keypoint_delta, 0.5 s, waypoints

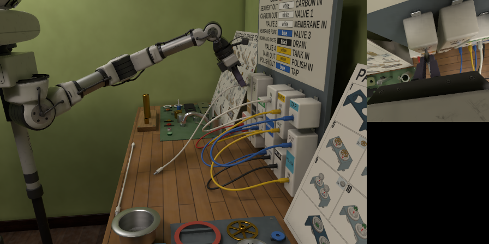R 214 236 1171, 49 87 3, 7 0 -100, 11. Base. Camera 505, -1 31 95, 100 4 0

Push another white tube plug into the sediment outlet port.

R507501500504498491502499512 B500500500
